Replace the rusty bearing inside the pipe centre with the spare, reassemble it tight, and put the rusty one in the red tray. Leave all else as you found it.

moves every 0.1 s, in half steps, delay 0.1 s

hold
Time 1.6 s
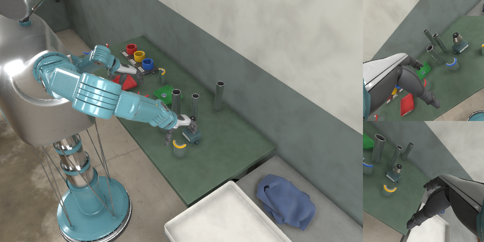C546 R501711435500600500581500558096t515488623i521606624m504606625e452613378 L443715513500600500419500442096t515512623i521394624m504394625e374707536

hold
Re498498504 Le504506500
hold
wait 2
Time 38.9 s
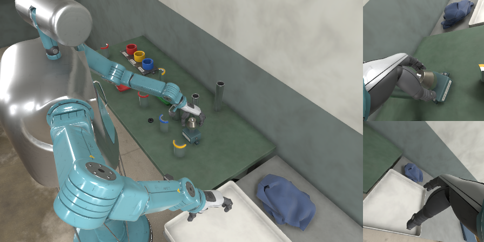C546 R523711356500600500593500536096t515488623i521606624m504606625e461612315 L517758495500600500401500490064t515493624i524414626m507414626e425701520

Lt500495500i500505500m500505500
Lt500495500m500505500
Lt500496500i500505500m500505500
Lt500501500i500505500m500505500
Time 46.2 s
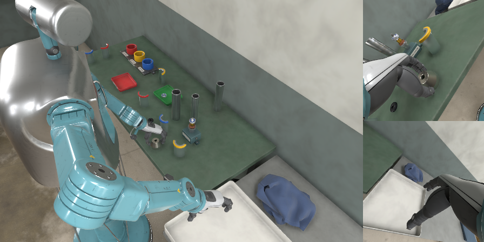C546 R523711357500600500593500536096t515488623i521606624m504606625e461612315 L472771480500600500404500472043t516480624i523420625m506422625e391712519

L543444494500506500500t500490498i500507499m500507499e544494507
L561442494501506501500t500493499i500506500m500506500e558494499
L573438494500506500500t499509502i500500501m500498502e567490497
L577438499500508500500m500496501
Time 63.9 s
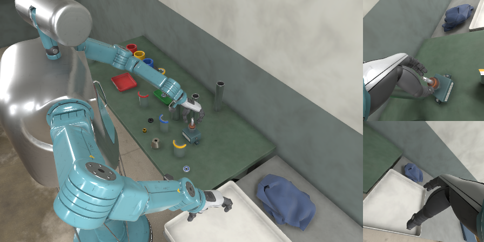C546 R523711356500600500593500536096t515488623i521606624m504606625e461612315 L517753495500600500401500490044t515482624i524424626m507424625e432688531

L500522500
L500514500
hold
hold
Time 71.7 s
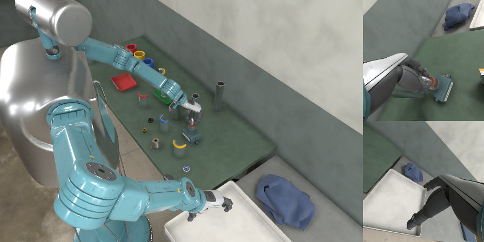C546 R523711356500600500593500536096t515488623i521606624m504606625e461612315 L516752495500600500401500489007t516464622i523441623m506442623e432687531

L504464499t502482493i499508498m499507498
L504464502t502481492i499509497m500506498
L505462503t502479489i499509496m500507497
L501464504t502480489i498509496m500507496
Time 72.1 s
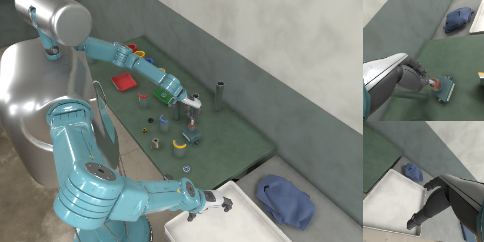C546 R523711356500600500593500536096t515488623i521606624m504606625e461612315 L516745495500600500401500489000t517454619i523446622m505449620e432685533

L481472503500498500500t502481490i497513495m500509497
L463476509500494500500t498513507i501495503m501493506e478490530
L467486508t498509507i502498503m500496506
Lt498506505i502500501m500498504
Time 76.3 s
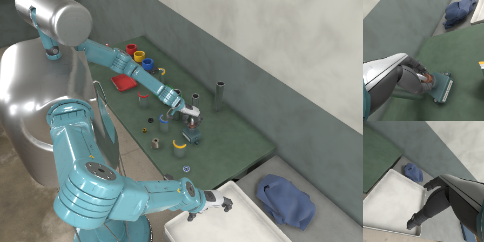C546 R523711357500600500593500536096t515488623i521606624m504606625e461612315 L516758495506600506401507490020t516471624i525436625m508436624e431691529

L503494500492500509500
L504492504491500511500
L505488503490500509500
L504484502493500507500
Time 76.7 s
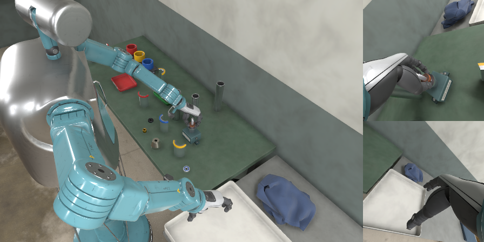C546 R523711356500600500593500536096t515488623i521606624m504606625e461612315 L516758495500600501401501489018t516470624i527436625m503437624e432689530

L504482502496500504500
L503480500
L503482500
L501488501
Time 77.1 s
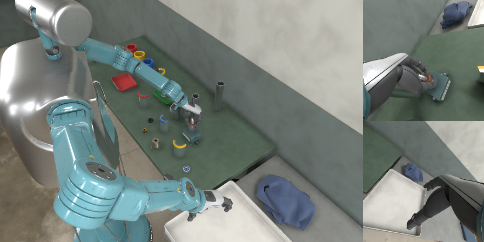C546 R523711356500600500593500536096t515488623i521606624m504606625e461612315 L516756495497600497401496490018t516470624i527437625m503437624e433688531

hold
Lt507451470i493527488
hold
L501498501t506452472i494527488
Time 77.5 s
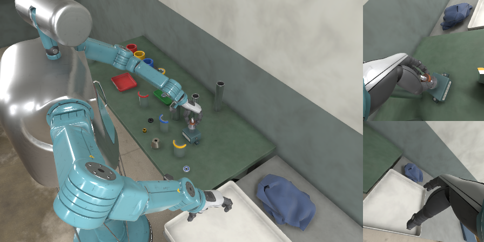C546 R523711356500600500593500536096t515488623i521606624m504606625e461612315 L516754495497600497401497490018t516470624i526436625m503437624e433687531

L501490501503500497500t505455474i496526488m502522488
L501482501506500495500t504456476i497526489m503521489
L500476500506500495500t503457477i497525489m501520490
L500474497t503457478i497524490m498519491
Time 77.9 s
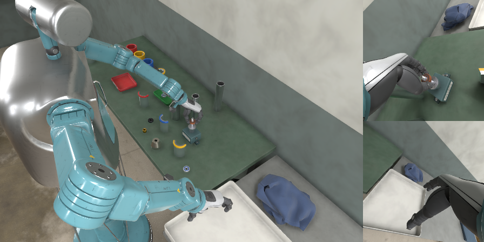C546 R523711357500600500593500536096t515488623i521606624m504606625e461612315 L517752495499600499401499490020t516471624i524435625m508436624e432687532

L500474500t503458479i500524491
L500476503t502459479
L499476501
L500476500t503459480i497523491m497519492
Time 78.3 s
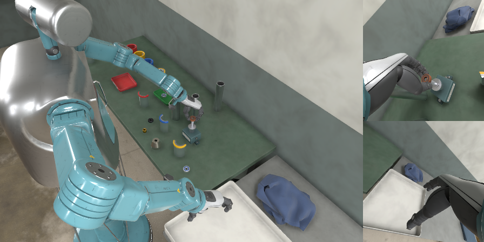C546 R523711356500600500593500536096t515488623i521606624m504606625e461612315 L517747495500600500401500489021t515471624i523435625m508436625e432685533

L501474499m497519491
L497474500
L480476505500496500500t506461481m500521490e489488521
L457480512500494500500
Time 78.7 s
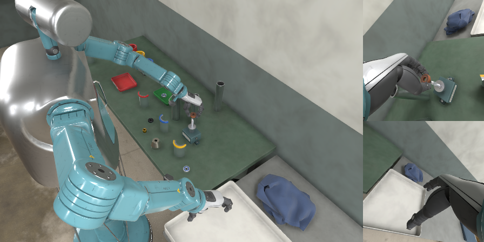C546 R523711356500600500593500536096t515488623i521606624m504606625e461612315 L517741495500600500401500490020t513470624i523435625m505435625e433684535

L432486520500492500500
L414492526499488501500
L406498533499486501500
L403504536500488500500
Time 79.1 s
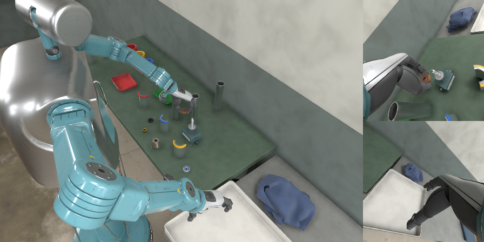C546 R523711356500600500593500536096t515488623i521606624m504606625e461612315 L503738499501600500401500483020t513470624i523435625m505435625e423683543

L404508540501488501500
L407508543500488503500e424482541
L410510546499488501500e423474537
L412512549500488500500e419470532
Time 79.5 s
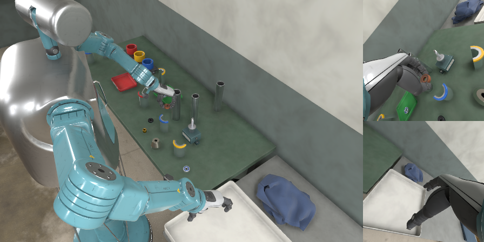C546 R523711356500600500593500536096t515488623i521606624m504606625e461612315 L483739507500600500403500474020t513470624i523435625m505435625e406681552

L413514553501488501500
L415516557501488501500
L420516561500488500500
L424516565500488500500
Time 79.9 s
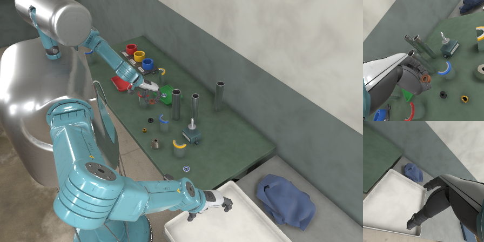C546 R523711356500600500593500536096t515488623i521606624m504606625e461612315 L464742519500600500406500465020t513470624i523435625m505435625e388674558

L425516569499486501500
L428518572500486503500
L433518576501488501500
L436518579500488500500
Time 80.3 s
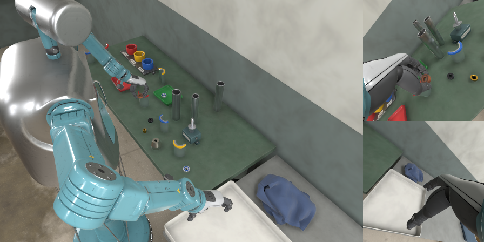C546 R523711356500600500593500536096t515488623i521606624m504606625e461612315 L448745533500600500410500456020t513470624i523435625m505435625e374662561

L440520580500488500500
L443522583500488500500
L448522586500486500500
L452522588500486500500
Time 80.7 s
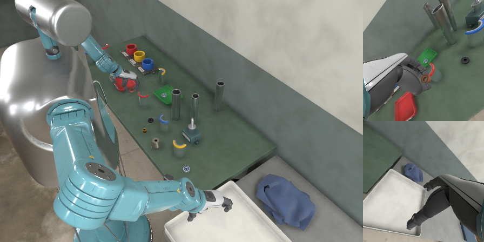C546 R523711356500600500593500536096t515488623i521606624m504606625e461612315 L433750553500600500415500448020t513470624i523435625m505435625e365650561

L457522590501488501500
L459522593501488501500
L463524594500488500500
L468524593500488500500
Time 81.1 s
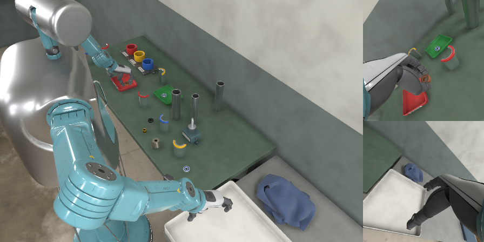C546 R523711356500600500593500536096t515488623i521606624m504606625e461612315 L425755570500600500419500441020t513470624i523435625m505435625e364647561

L471526593500486500500
L473528593501486499500
L478532592503488500500
L482534585501488501500
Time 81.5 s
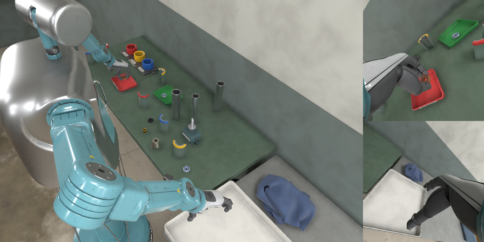C546 R523711356500600500593500536096t515488623i521606624m504606625e461612315 L419760590500600500426500433020t513470624i523435625m505435625e365651561

L488534567500490500500t507461481i497523490m500521489
L492532545501494499500
L496524522503496500500
L498514507
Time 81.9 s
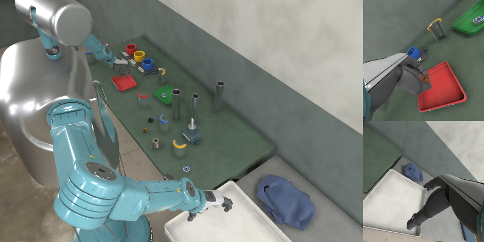C546 R523711357500600500593500536096t515488623i521606624m504606625e461612315 L416768605500600500430500428020t515471624i523436625m506436625e369662560

L501508501
L500508500
Lm500519491
hold
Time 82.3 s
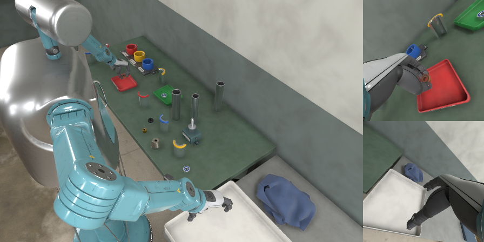C546 R523711356500600500593500536096t515488623i521606624m504606625e461612315 L416770606500600500431500428020t515471624i523436625m506436624e369664560

hold
L499514487
L500528479
L499534484
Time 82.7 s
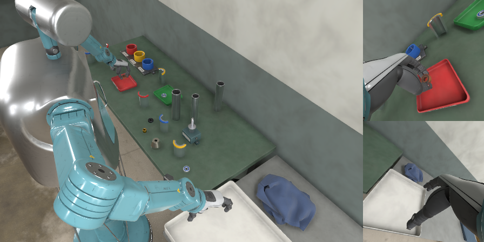C546 R523711356500600500593500536096t515488623i521606624m504606625e461612315 L416771605500600501431500428021t515472624i524436625m508436624e369665559

L499530496
L499524499
L499516499
hold
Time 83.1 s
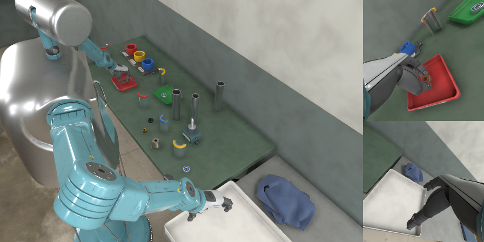C546 R523711357500600500593500536096t515488623i521606624m504606625e461612315 L416778603500600500431500428021t515472624i524436625m508436624e369671557

hold
hold
L500504500
L500506500
hold
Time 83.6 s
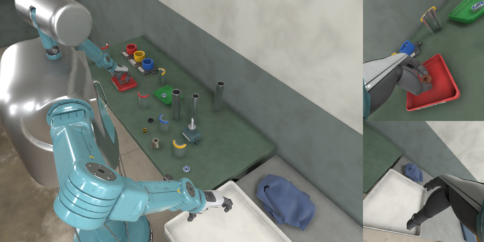C546 R523711356500600500593500536096t515488623i521606624m504606625e461612315 L416778603500600500431500428021t516472624i524436625m508436624e369672557

hold
L500506500499498499500t503468488i497517494m498514494
L500504500500496500500t501489497i499506498m499505498
L500504500500500500500t500501500i500499500m500499500
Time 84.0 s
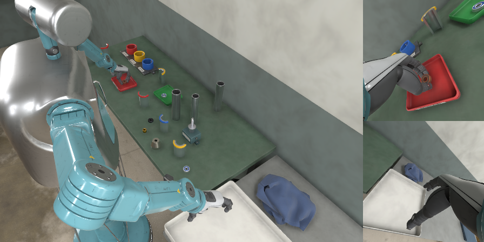C546 R523712356500600500593500536096t515488623i521606624m504606625e461612315 L416778603500600500432500427021t516472624i524436625m507436624e369672557

L500500500t500501500i500499500m501499500
L500484497500502500500t500501500i500498500m501498500
L506464497t500502500i500498500m501498500
L522450494501492499500t500506500i500495500m500495500
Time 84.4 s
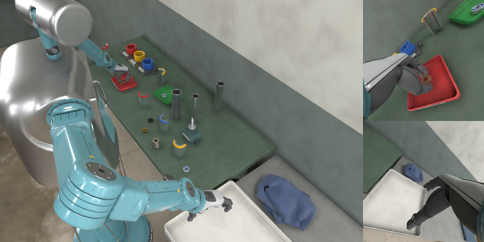C546 R523711357500600500593500536096t515488623i521606624m504606625e461612315 L416776603500600500431500428026t516475624i524433625m508433625e369670558

L539448484500482500500t500510500i500490500m499489500
L560448474500474500500t500507500i500492500m499492500
L574448466499470501500t500503500i500496500m499496500
L584452459499468501500
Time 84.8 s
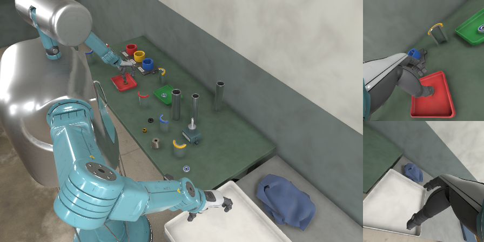C546 R524711356500600500593500536096t515488623i521606624m504606625e461612315 L426765599501600501442501419043t515483624i524424625m507424625e371659562

L589454458499466501500
L592460458499466501500t500499500
L593464457500468500500
L596470457500468500500
